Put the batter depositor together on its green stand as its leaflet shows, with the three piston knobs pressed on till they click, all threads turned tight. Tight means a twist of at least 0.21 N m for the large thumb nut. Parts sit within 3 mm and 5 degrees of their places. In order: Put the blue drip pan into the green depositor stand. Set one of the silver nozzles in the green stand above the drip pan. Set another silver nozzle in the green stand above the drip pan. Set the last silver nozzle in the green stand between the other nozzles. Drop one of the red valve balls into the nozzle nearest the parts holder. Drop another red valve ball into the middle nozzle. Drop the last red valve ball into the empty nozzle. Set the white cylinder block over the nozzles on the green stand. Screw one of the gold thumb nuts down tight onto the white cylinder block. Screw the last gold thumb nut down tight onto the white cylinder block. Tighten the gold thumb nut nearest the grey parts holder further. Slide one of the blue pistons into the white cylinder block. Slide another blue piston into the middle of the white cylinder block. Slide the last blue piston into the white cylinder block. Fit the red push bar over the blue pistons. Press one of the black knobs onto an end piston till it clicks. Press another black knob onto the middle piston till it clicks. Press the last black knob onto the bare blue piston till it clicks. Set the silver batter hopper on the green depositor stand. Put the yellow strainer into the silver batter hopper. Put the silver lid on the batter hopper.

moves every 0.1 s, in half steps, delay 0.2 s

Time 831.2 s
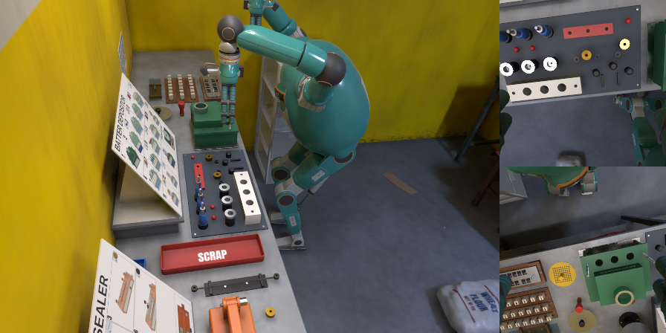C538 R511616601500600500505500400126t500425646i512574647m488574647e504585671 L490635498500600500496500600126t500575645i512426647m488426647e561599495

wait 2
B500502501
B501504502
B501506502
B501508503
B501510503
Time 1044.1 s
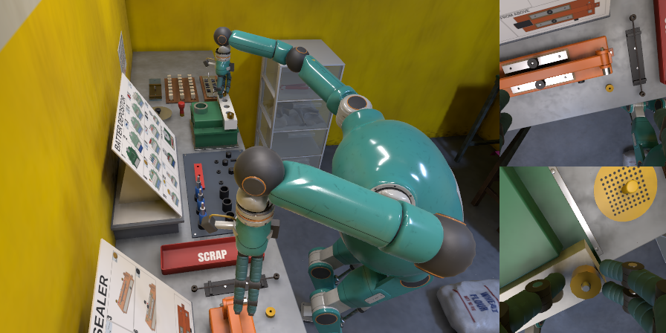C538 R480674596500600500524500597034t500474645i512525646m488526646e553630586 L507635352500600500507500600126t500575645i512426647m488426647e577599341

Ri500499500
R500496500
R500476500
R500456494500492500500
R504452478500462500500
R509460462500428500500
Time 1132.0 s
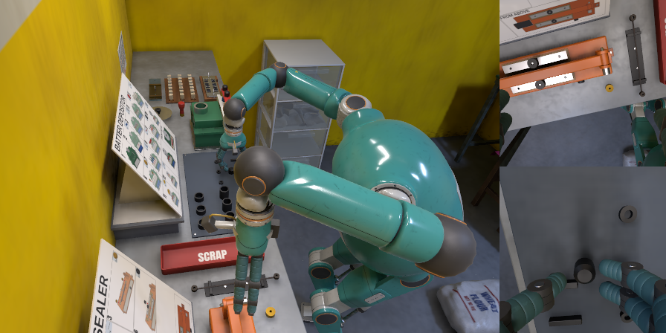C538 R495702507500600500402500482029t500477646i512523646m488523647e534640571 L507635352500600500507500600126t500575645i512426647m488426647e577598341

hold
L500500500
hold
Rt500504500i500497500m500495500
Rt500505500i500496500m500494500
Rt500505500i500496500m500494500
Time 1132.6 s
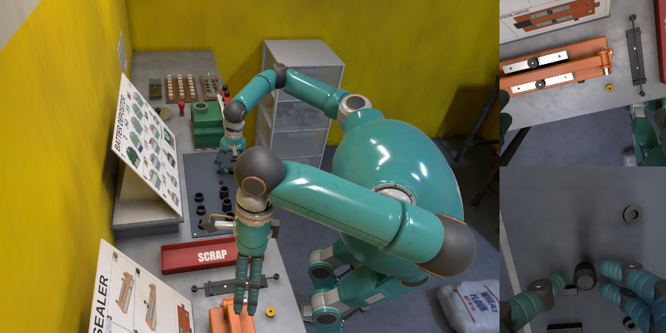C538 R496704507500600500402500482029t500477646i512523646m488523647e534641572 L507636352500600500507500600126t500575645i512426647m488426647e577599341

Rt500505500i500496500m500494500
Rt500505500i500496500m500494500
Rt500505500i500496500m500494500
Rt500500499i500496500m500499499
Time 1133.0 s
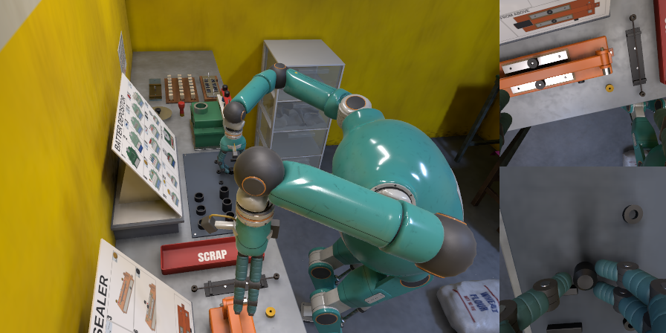C538 R496704507500600500402500482016t500483646i512518646m488515647e534641572 L507636352500600500507500600126t500575645i512426647m488426647e577599341

Rt500506498i500496499m500494498
Rt500518491i500488495m500485493
Rt500528485i500481491m500479490
Rt500522489i500484493m500483492
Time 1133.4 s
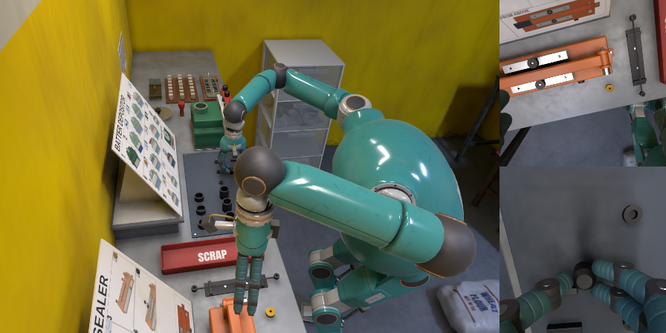C538 R496704507500600500402500482014t500484645i512516647m488513647e534641572 L507636352500600500507500600126t500575645i512426647m488426647e577599341

Rm500484493
hold
Rt500520491
hold
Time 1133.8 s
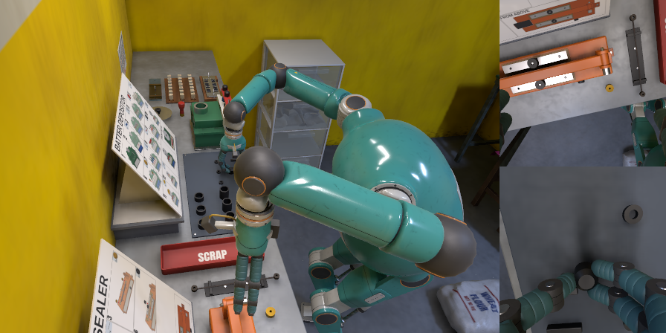C538 R496704507500600500402500482010t500486644i512516646m488512646e534641572 L507636352500600500507500600126t500575645i512426647m488426647e577599341

R500498500
R500482500
R498466504
R498452518
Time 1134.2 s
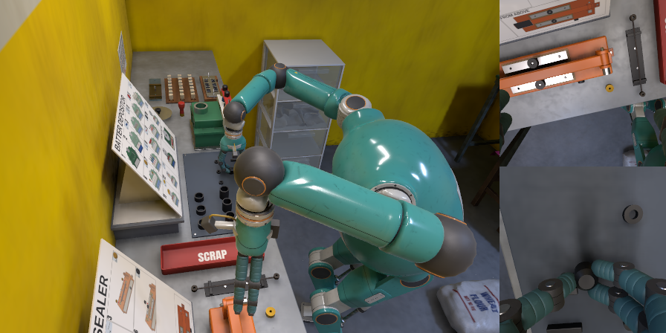C538 R496702507500600500402500482011t500486645i512516646m488512646e535640572 L507636352500600500507500600126t500575645i512426647m488426647e577599341

R496444537
R493430558
R491420576499498499500
R491412590
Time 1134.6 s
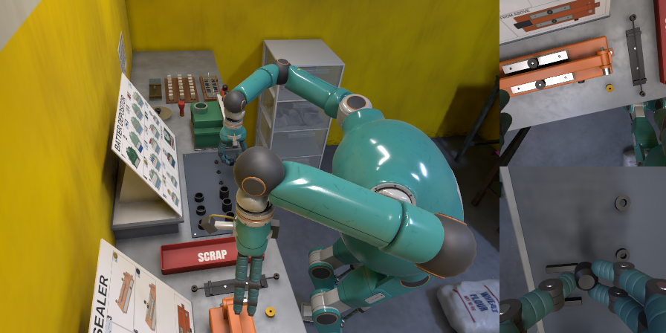C538 R495692513500600500402500482011t500486645i512516646m488512646e539635576 L507636352500600500507500600126t500575645i512426647m488426647e577599341

R489410597501498499500i500483493
R489412600
R489414600501498499500t500523488i500481491m500482492e535470517
R489422597t500525486i500478490m500480491e531472513
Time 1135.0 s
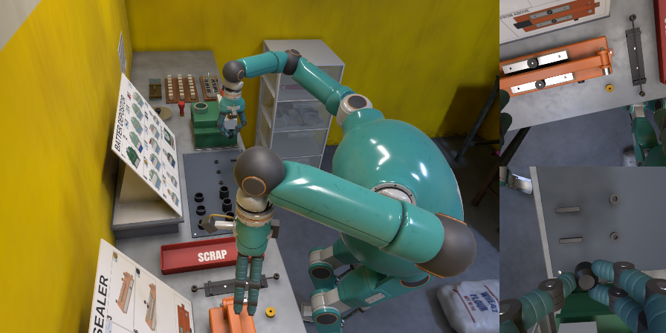C538 R492671535500600500402500480010t500486645i512516646m488512646e548628582 L507635352500600500507500600126t500575645i512426647m488426647e577599341

R489428592500498500500t500524487i500479490m500481491e524476508
R491442579t500525486i500478490m500480491
R493460563t500524487i500479490m500481491
R494476549t500525487i500478490
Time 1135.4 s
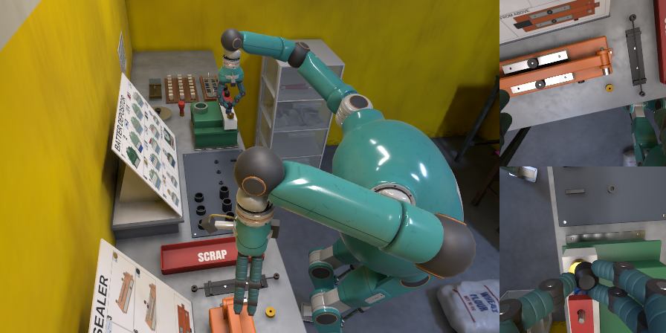C538 R490656553500600499402500479010t500487644i512516646m488511646e554623584 L507635352500600500507500600126t500575645i512426647m488426647e577599341

R496490537t500524487i500479490
R498498521t500519491i500483493m500485494
hold
hold
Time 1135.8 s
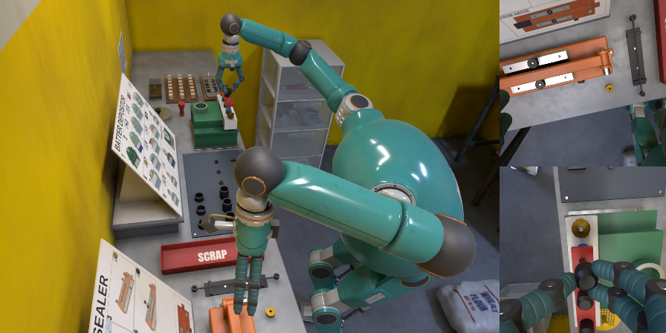C538 R488652563500600499402500479010t500487644i512516646m488511646e554623585 L507636352500600500507500600126t500575645i512426647m488426647e577599341

hold
R501502499
R503504497501500504500
R503504497500500506500
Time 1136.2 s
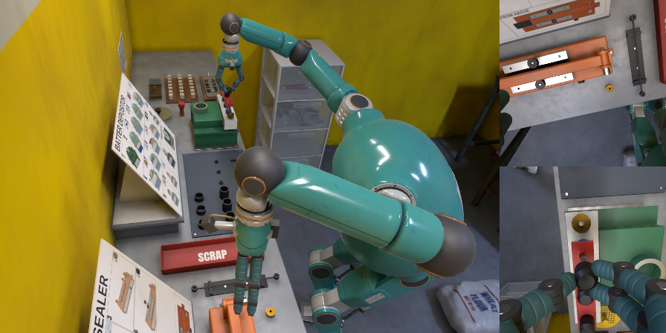C538 R488652563500600500402500479011t500486645i512516646m488512647e554623585 L507636352500600500507500600126t500575645i512426647m488426647e577599341

R503504497500500506500
R503506497500500506500
R501508499
R500510500
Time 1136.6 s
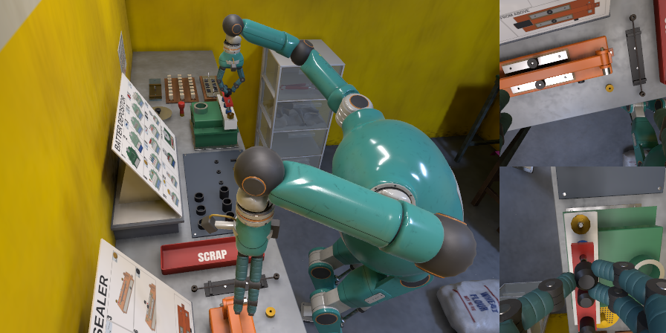C538 R489653563496600500402497479011t500486645i512516646m488512647e557623586 L507635352500600500507500600126t500575645i512426647m488426647e577599341

R500510500
R500510500
R500510500
R500510500
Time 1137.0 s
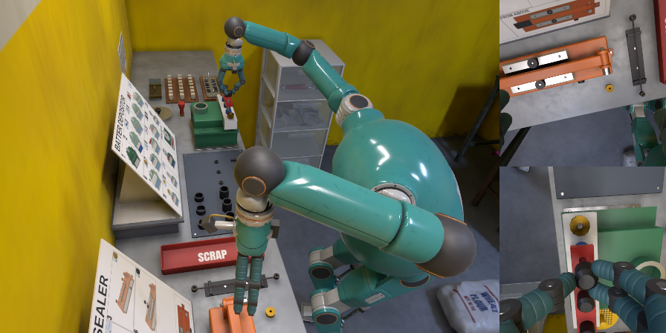C538 R489655563496600500402496479011t500486645i512516646m488512647e558624587 L507636352500600500507500600126t500575645i512426647m488426647e577599341

R500510500
R500510500
R500510500
R500510500
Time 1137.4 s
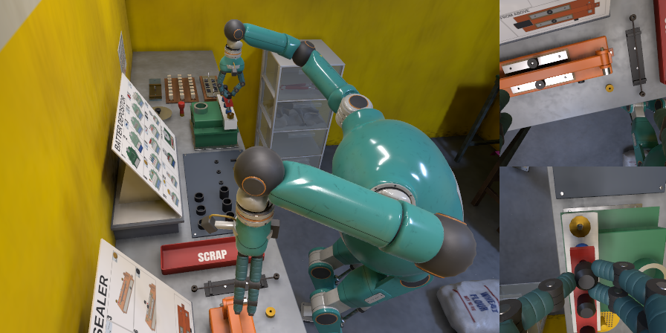C538 R489657563496600500402496479011t500486645i512516646m488512647e558624587 L507636352500600500507500600126t500575645i512426647m488426647e577599341

R501510501
R501510501
R500510500
R500508500
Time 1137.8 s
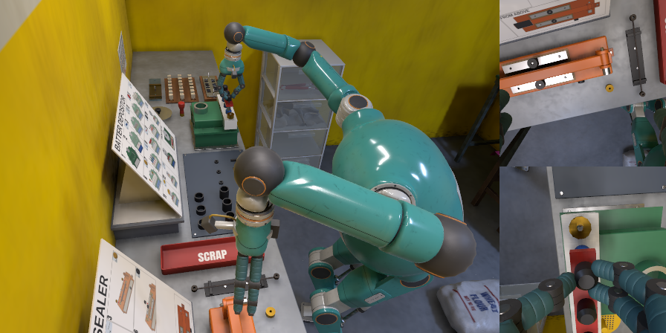C538 R489660563496600500402496479011t500486645i512516646m488512647e558625588 L507636352500600500507500600126t500575645i512426647m488426647e577599341

R500506500
R500506500
R500506500t500519491i500482492m500484493
R500506500
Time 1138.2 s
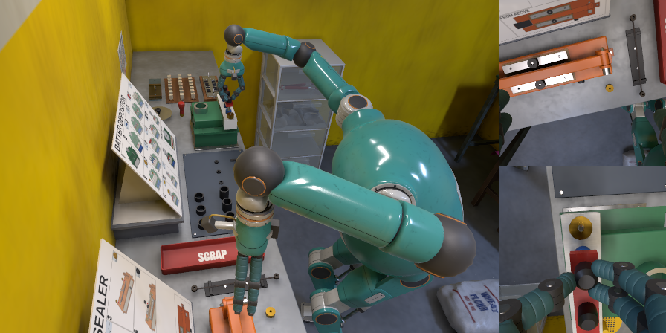C538 R489661563496600500402496479011t500486645i512516646m488512647e559626588 L507635352500600500507500600126t500575645i512426647m488426647e577599341

Rt500522489i500480491m500482492
R500500500t500526486i500477489m500479490
hold
hold
Rm500478489
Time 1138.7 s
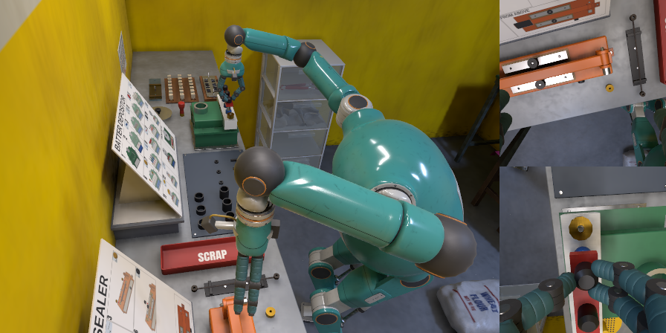C538 R489661563496600500402496479010t500487645i512516646m488512646e559626588 L507636352500600500507500600126t500575645i512426647m488426647e577599341

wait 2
R500502500
R500506500
R500510500t500527485i500476488
R500514500
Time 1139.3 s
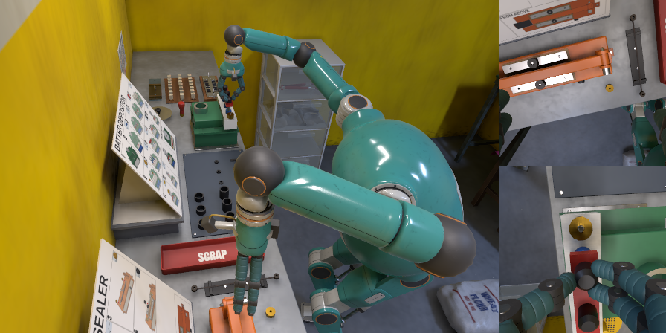C538 R489661563495600500402496479010t500487645i512515646m488512646e559626588 L507635352500600500507500600126t500575645i512426647m488426647e577599341

R499516501
R499518501
R499520501
R499522501
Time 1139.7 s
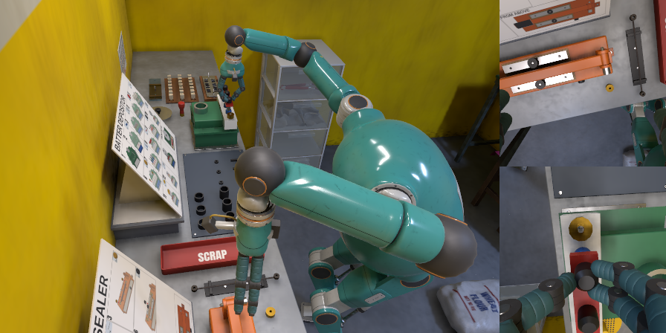C538 R489662563495600500402495479010t500487644i512515645m488512646e559626589 L507635352500600500507500600126t500575645i512426647m488426647e577599341

R499524501t500528484i500478491m500477489
R499502501500500500500
R499502501500500497500
hold
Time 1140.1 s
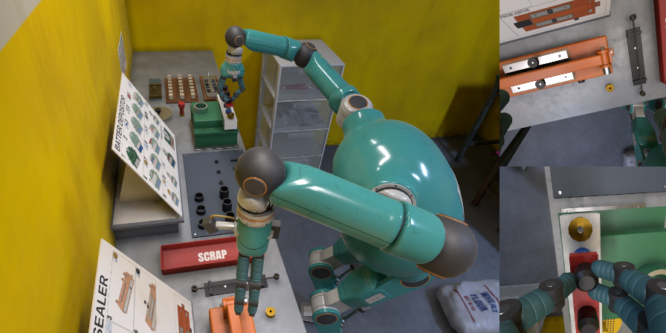C538 R489662563494600500402495479010t500487644i512516646m488512646e559626589 L507636352500600500507500600126t500575645i512426647m488426647e577599341

hold
hold
hold
R500500500
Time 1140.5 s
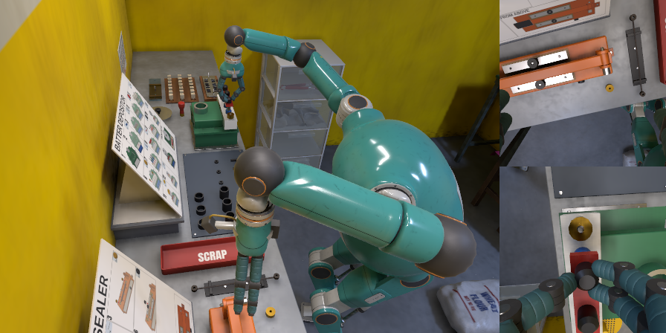C538 R489662563495600500402496479010t500487644i512516646m488512646e559626588 L507635352500600500507500600126t500575645i512426647m488426647e577599341

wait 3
Rt500525487i500479491m500479490
R500502500t500512495i500490497m500490496
R500504500t500499500i500501500m500501500
Rt500498500i500502500m500502500
Rt500498500i500503500m500503500
Rt500497500i500504500m500503500
Rt500490500i500510500m500513500
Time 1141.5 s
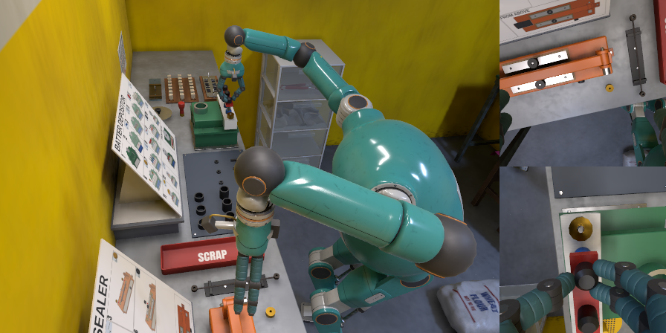C538 R489662563495600500402495479014t500485645i512518646m488514646e559626588 L507635352500600500507500600126t500575645i512426647m488426647e577599341

Rt500480500i500518500m500523499
Rt500475501i500523500m500526500
Rt500473501i500526500m500527500
Rt500473500i500527500m500526500
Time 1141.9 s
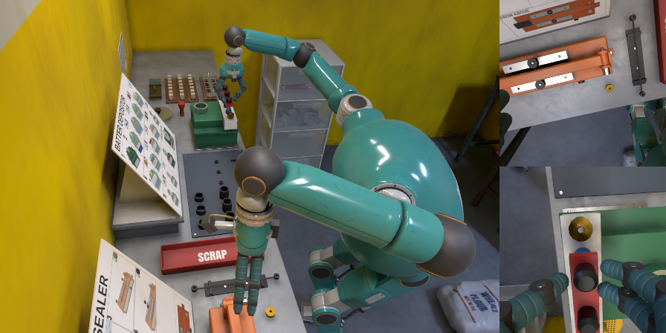C538 R489662563496600500402496479042t500471645i512531647m488529646e559626588 L507635352500600500507500600126t500575645i512426647m488426647e577599341

Rt500473500i500526500m500524500
Rt500477500i500520500m500524499
Rt500486500i500513499
Rt500493500i500508500m500509500
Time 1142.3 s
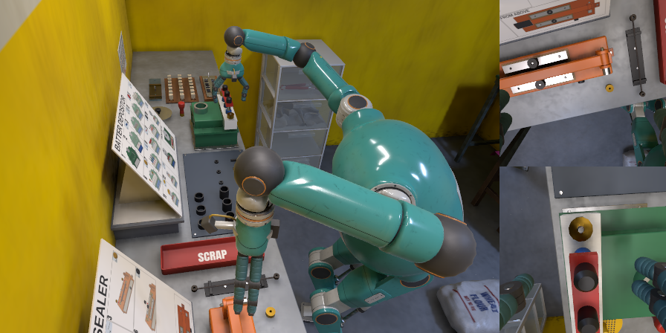C538 R489662563496600500402496479115t500433646i512566647m488565647e559626588 L507635352500600500507500600126t500575645i512426647m488426647e577599341

Rt500495499i500504500m500503500
Rt500498499
hold
hold
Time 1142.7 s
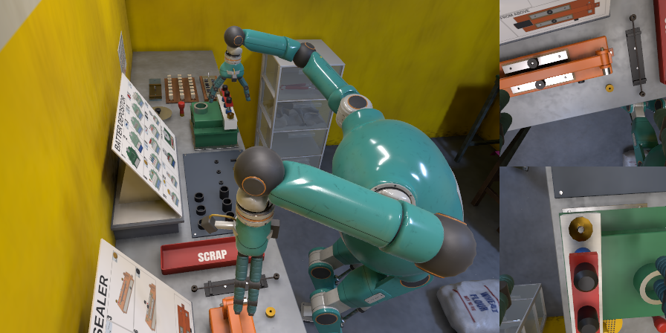C538 R489662563496600500402496479126t500425646i512574647m488574646e559626588 L507635352500600500507500600126t500575645i512426647m488426647e577599341

Rt500499500
hold
R498490491500496500500
R495474477501492499500
R492468453501488499500
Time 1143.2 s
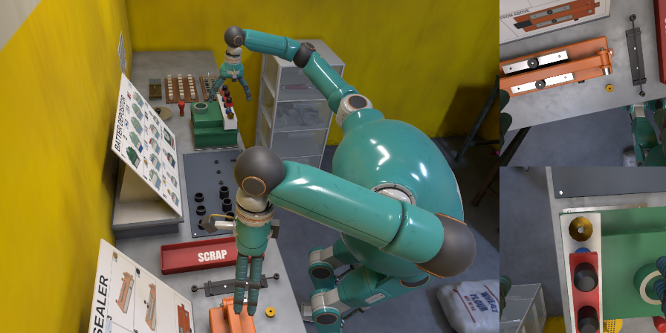C538 R489662563496600500402496479126t500425645i512574647m488574646e558626588 L507635352500600500507500600126t500575645i512426647m488426647e577599341

R489470432500484497500
R484472409500478497500e453482461
R479472392500470497500e446466447
R478474382500466497500e445460437
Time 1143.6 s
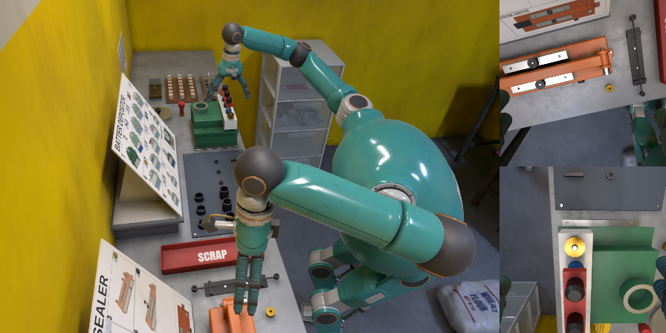C538 R487656551497600500405497468126t500425645i512574647m488574646e550623582 L507636352500600500507500600126t500575645i512426647m488426647e577599341

R480480377500466497500e446466433
R482488383500468497500e451466429
R482492392500472497500e453476429
R484502412500478500500e459492440
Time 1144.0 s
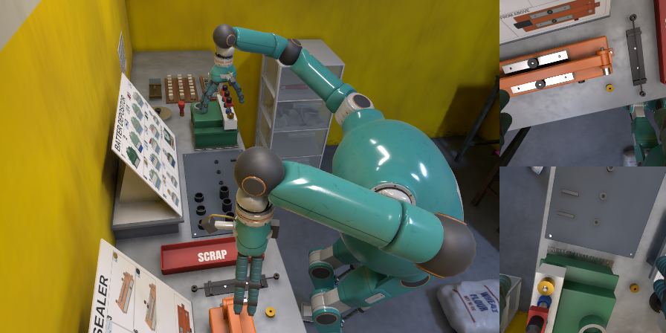C538 R483651525499600500416500446126t500425645i512574647m488574646e538615567 L507635352500600500507500600126t500575645i512426647m488426647e577599341

R487514430500484500500e471502456
R493516460500492500500
R498508486
hold
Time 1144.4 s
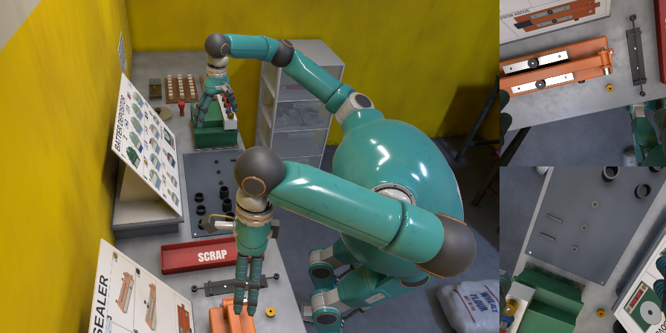C538 R481652507501600501425501434126t500425645i512574647m488574646e532615557 L507636352500600500507500600126t500575645i512426647m488426647e577599341

hold
hold
B500499501
B501496502
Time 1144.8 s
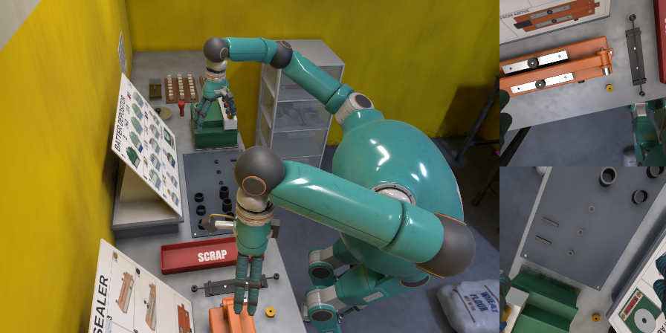C538 R480652507500600501425501434126t500425645i512574647m488574646e532615557 L507635352500600500507500600126t500575645i512426647m488426647e577599341

B502493503
B503490505
R499500501 B504486507
B506483508
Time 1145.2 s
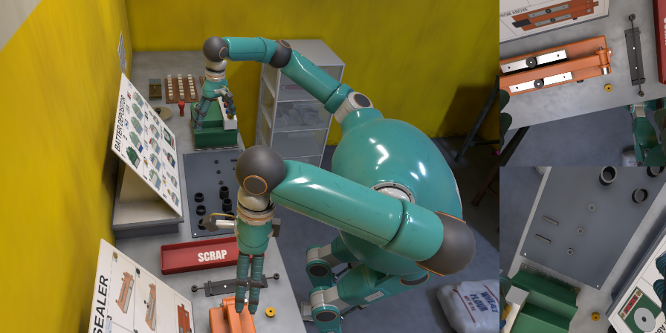C538 R479652508500600501426501433126t500425645i512574647m488574646e530615559 L507636354500600500506500600126t500575645i512426647m488426647e578599343

B506480509
B507477511
B508475512
B509473513
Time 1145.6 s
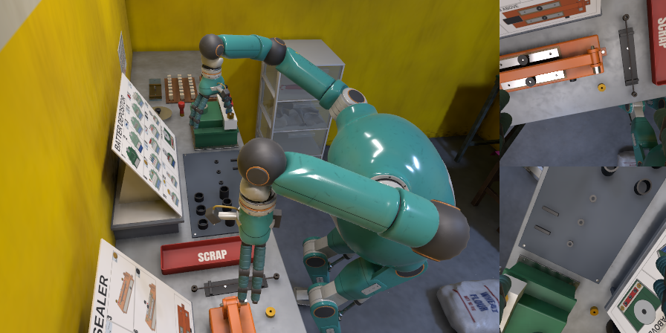C538 R476652513500600501428501431126t500425645i512574647m488574646e525615565 L508636359500600500504500600126t500575645i512426647m488426647e579599351

B509470515
B510468516
B511466516
B511464517
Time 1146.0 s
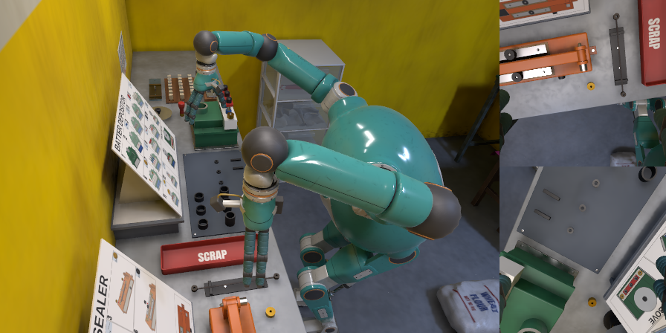C538 R471652520500600501431501428126t500425645i512574647m488574646e518615574 L510636368500600500499500600126t500575645i512426647m488426647e581599362

B511463518
B512463519
B512462519
B512461519
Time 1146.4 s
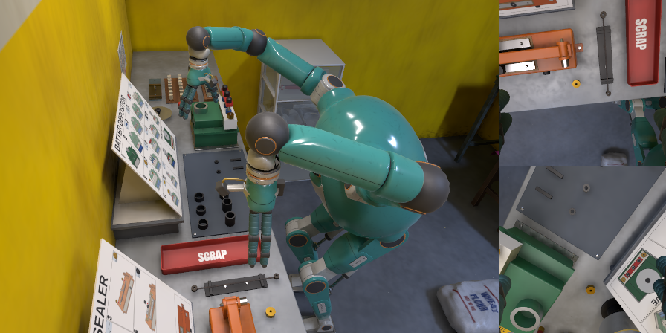C538 R464652528500600501435501424126t500425645i512574647m488574646e508615585 L511635379500600500494500600126t500575645i512426647m488426647e582599377

B512461518
B513461518
B513462519
B512462519
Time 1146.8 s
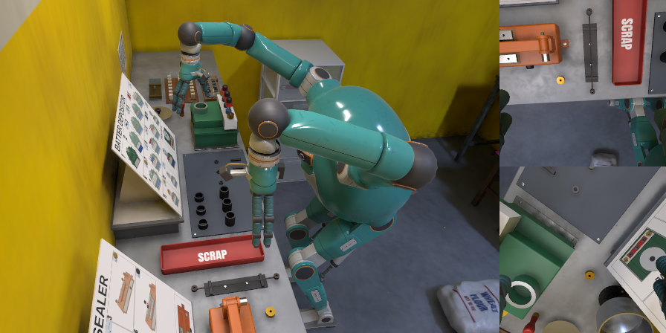C538 R456652537500600501439501421126t500425645i512574647m488574646e496615596 L511635390500600500488500599126t500575645i512426647m488426647e583599393

B511463518
B511465517
B511467516
B510468515
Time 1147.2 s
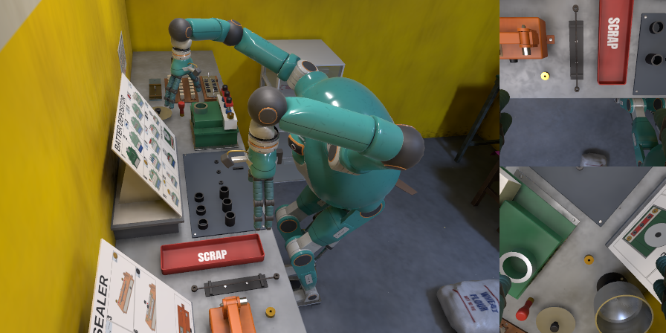C538 R447652545500600501444501417126t500425645i512574647m488574646e485615606 L511635402500600500482500598126t500575645i512426647m488426647e582599407

B509470515
B508472514
B508475512
B507477511
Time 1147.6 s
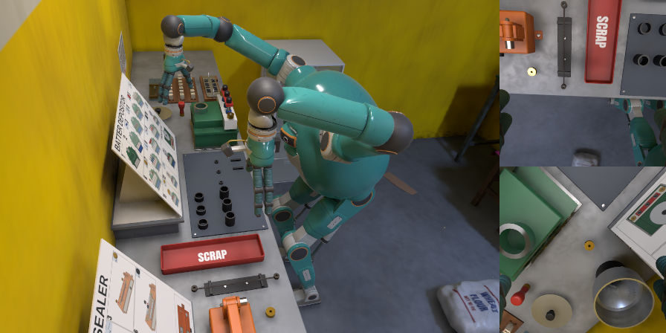C538 R441652550500600501447501415126t500425645i512574647m488574646e475615613 L511635410500600500478500598126t500575645i512426647m488426647e582599419

B506480510
B505483508
B504487506
R501500499500498500500 B503490505
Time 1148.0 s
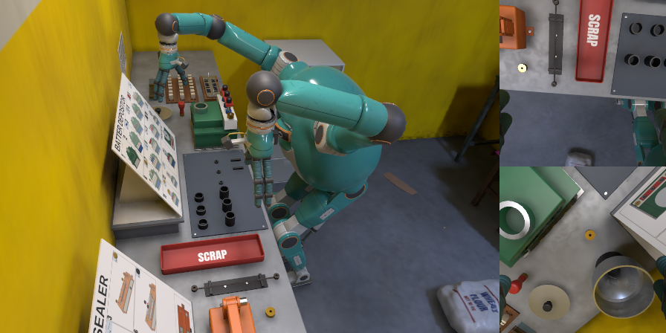C538 R436652554500600501450501413126t500425645i512574647m488574646e469615618 L510635416500600500475500597126t500575645i512426647m488426647e581599428

B502493504
B501496502
hold
hold
